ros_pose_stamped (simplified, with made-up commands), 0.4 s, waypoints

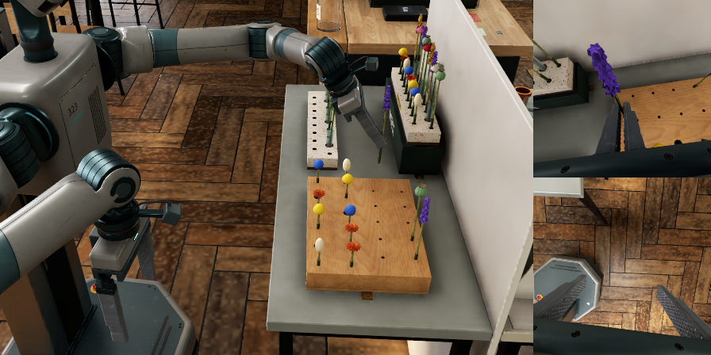R 378 -424 187, 0 0 -100, 0 -100 0, 128. L 782 170 175, 55 5 -83, 9 -100 0, 6. Base. Camera 715 -1048 926, -14 80 -58, 99 16 -1
right_pose: {position: {x: 0.3779, y: -0.4236, z: 0.1867}, orientation: {x: -1.000, y: 0.001, z: 0.001, w: 0.001}}
right_gripper: {position: 0.1280}
left_pose: {position: {x: 0.7819, y: 0.1703, z: 0.1752}, orientation: {x: -0.956, y: -0.044, z: -0.289, w: 0.013}}
left_gripper: {position: 0.0060}
base: {forward: 0.0000, left: 0.0000, turn_left: 0.000}

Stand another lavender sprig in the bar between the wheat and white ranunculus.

right_pose: {position: {x: 0.3777, y: -0.4234, z: 0.1868}, orientation: {x: -1.000, y: 0.001, z: 0.000, w: 0.000}}
left_pose: {position: {x: 0.6398, y: 0.2925, z: 0.1655}, orientation: {x: -0.960, y: -0.043, z: -0.277, w: 0.013}}
left_gripper: {position: 0.0073}
